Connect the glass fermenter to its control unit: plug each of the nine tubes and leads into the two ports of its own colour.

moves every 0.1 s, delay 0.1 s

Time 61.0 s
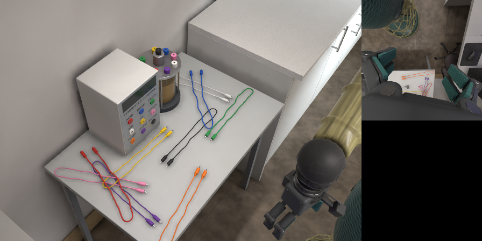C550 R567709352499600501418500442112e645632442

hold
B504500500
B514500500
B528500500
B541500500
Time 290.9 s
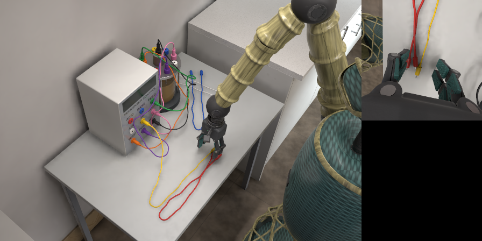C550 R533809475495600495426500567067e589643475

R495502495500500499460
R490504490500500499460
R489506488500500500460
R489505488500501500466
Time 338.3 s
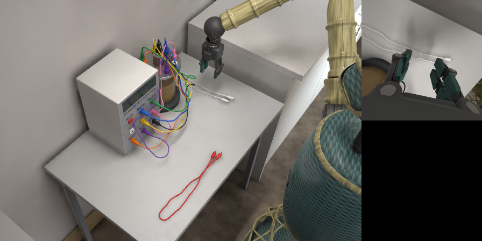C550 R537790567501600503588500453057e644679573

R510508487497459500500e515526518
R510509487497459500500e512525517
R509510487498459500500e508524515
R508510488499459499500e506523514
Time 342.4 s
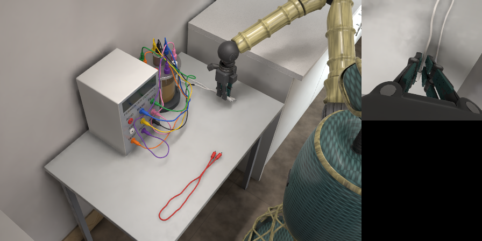C550 R551804546502600498571500570012e654701587

R499487464500539500500e484465479
R492490462500539500500e474462476
R487491461499538500500
R484492461499538500500
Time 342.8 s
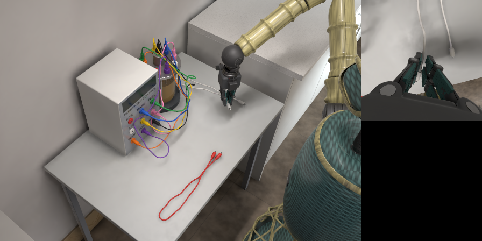C550 R551798530500600498598500519012e647685578

R483492461499538500500
R479492460499537500500e461463460
R475491459499536500500e459466456
R471491459500535501500e458468451
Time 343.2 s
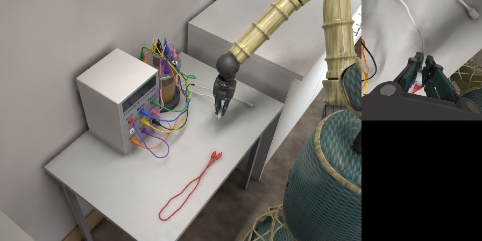C550 R544795514499600498593500463013e630667561

R468491458500534501500
R467491458499534501500
R466491460499534501500
R463491463499535500500
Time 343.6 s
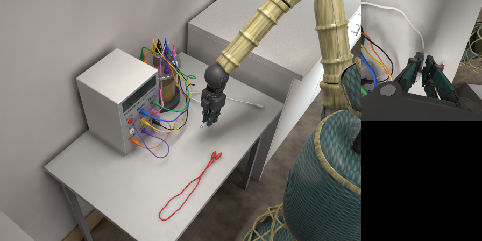C550 R531791496498600499562501421013e612654538

R460492467499535500500e466488447
R457493473500535501500e468492450
R455494478500535501500
R454494480500535501500
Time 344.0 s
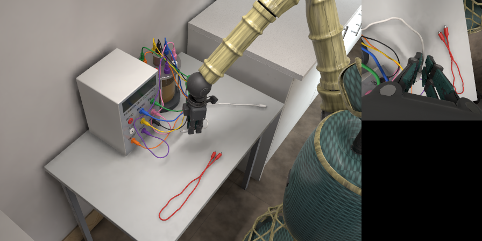C550 R514788482497600501513501401013e597648514

R453496481500535501500
R450498484500533502500
R448501487500529502500
R450504490500522501500
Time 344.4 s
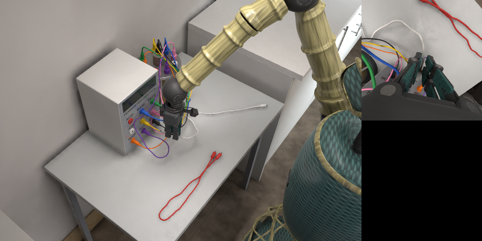C550 R493786474497600503462501408013e582649493

R456504493500514501500e471517482
R469503496e480513492
R481502498500502502500e488509497
R489501499e493505499
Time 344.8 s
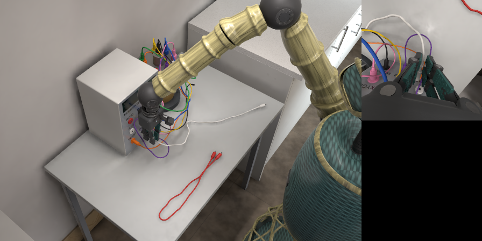C550 R474788471497600503441501419013e570655484

R494500499
hold
hold
hold
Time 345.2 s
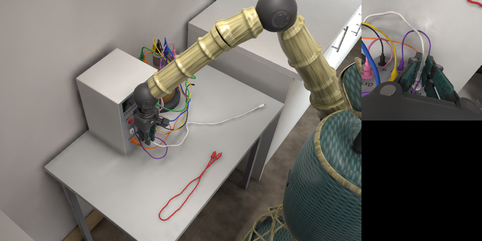C550 R471788471496600504441501419013e568657483

hold
hold
R500500501
hold
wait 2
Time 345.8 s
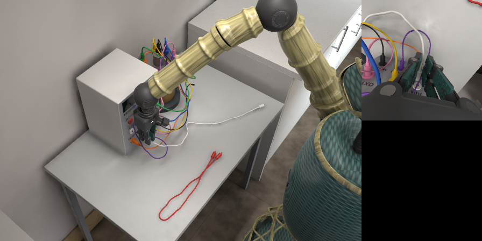C550 R471788471496600504441500419013e568657484

R499501502
R498502505500499499500
R496502506
R496501504
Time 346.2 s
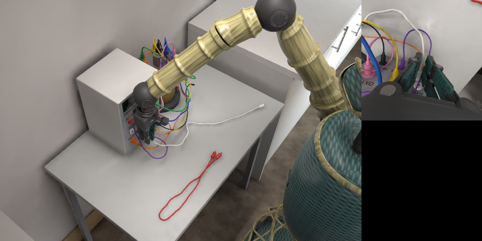C550 R471788472497600504442501419013e567657484

R496500499
R496499496
R497498496
R497498496
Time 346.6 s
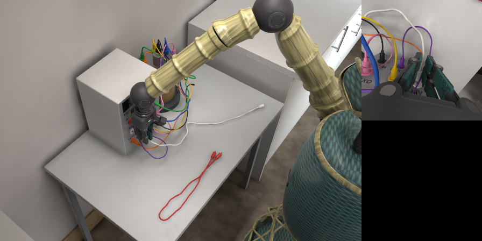C550 R469789472497600504442501419013e566658485

hold
hold
R500500499
hold
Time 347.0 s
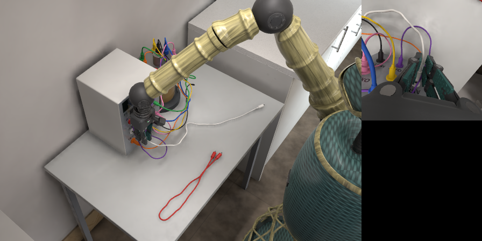C550 R468788471497600504442501419013e565659484

hold
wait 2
R501499500501500501500
R500499501
R498499502
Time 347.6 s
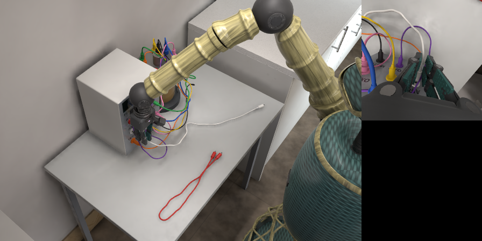C550 R468788471496600504442501419013e566658483

R496500503
R496500503
R496500502500501500500
hold
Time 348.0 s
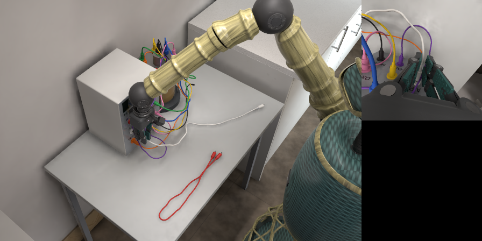C550 R467788472496600504442501419013e565659484

hold
R498500502
hold
R497500503
R495500504
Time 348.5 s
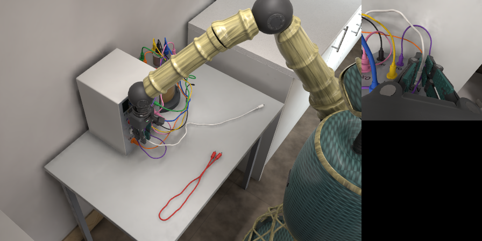C550 R467788472496600504441501419013e565659484

R494501505
R492501506
R491501507
R491501507
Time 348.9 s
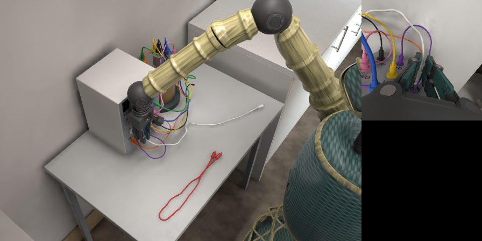C550 R466788472497600504441501419013e564660484

R491500507
R490500508
R489500508
hold
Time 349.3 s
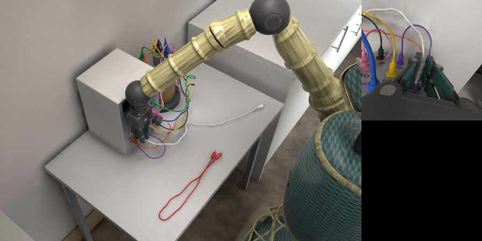C550 R466788473498600503441501419012e563661485

R490500508
hold
hold
R494500505
R498500503
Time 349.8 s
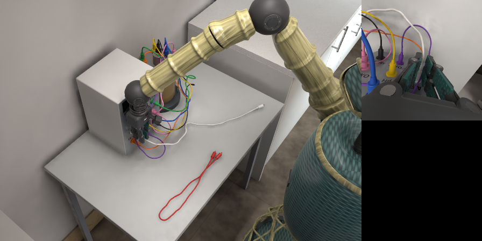C550 R465788473498600503441501419012e563661485

R500500501
R502499500501500502514
hold
hold
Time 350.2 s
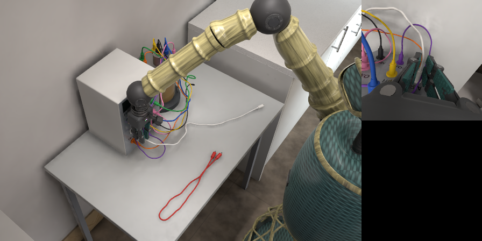C550 R466788473496600504441501419022e564660484

R500500499
hold
hold
hold
R503488498
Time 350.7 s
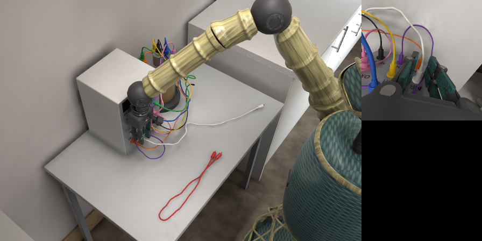C550 R466788473496600504441501419027e565659484

R507476496500501499500
R513463495500504498500e521484498
R518459497501509496504e525482494
R527464505502519493500
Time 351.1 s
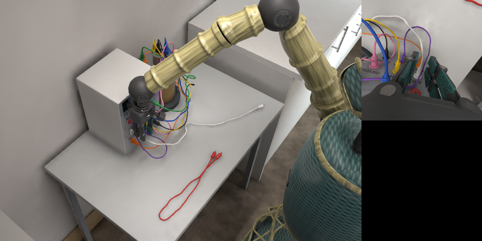C550 R469779471497600504439502421027e570655483

R535474513503527490500
R542483521503531488500
R547491527503532488500
R549496530503531489500
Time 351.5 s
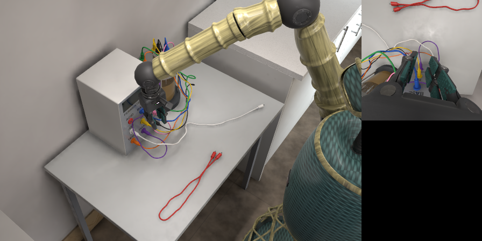C550 R484766476511599506416513448031e580648476

R550499530503531489500
R550502531503531489500e514493498
R549505532502530490500
R548508533501530491500
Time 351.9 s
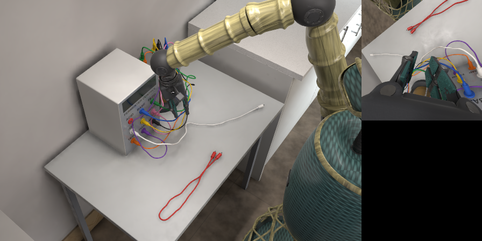C550 R505765489528596501404528491031e588644473

R547511534501531493500
R545514535502531496500
R543518536502530499500
R538526535504529503500
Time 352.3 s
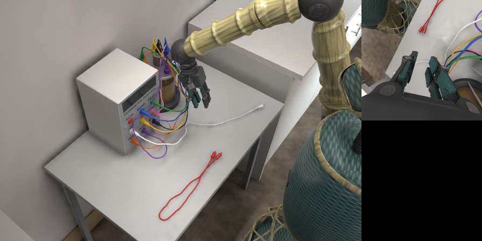C550 R525770503533593487413536534031e594641475

R531533535507529507500e507497506
R521538532511526510500e501499502
R513540528513522512500e494502498
R507537523513518511500
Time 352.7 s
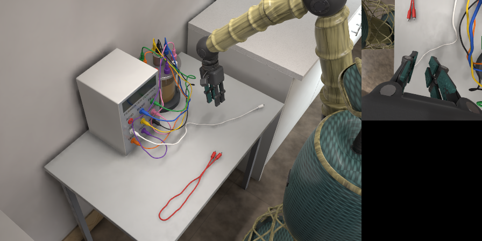C550 R539784518518597485433523570031e596640479

R503531517512513509500
R501521511508508506500
R500511505505504504500
R500505503503502502500
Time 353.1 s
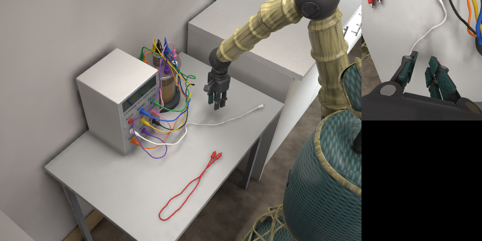C550 R541797526503600497447504585031e591642478

R500502501
R499501500
hold
hold
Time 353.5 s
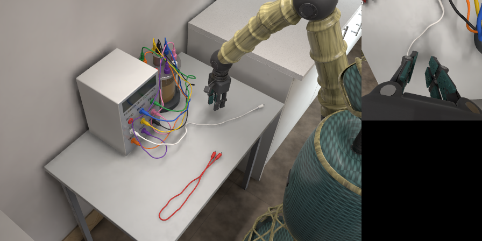C550 R541798527501600500449501586031e590643478

hold
B496500500
B483500500
B468500500
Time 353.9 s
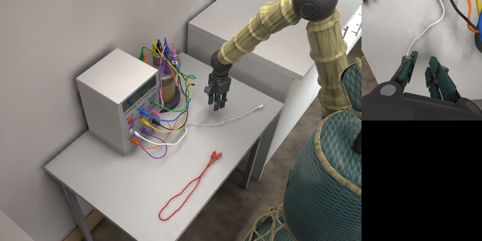C550 R542799526501600500449501586031e591643478

B457500501
B454500501
B459500500
B471500500
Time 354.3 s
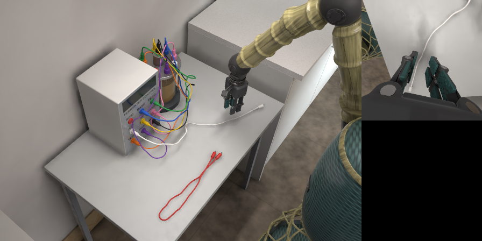C550 R560798520501600500449500586031e607643472

hold
hold
hold
hold
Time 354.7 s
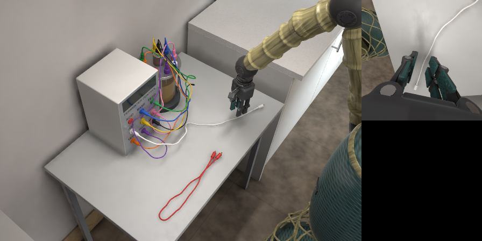C550 R564799519501600500449501586031e614643470

hold
hold
R500500500
R505496502
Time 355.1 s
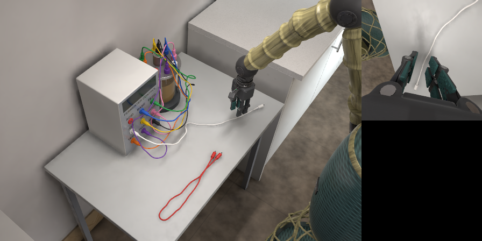C550 R565799519501600500449501586031e614643470

R510492506499500499500
R519489515498500498500
R528489524497500497536
R535493532
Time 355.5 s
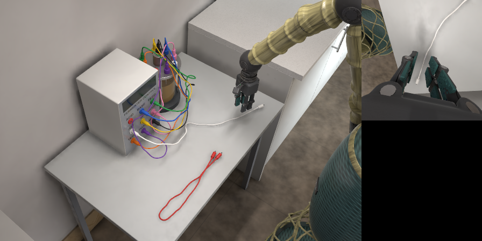C550 R571795524503600498449503586031e617641472

R536499535
R530505528502500501500
R523510518503500502500
R515521509503500502500
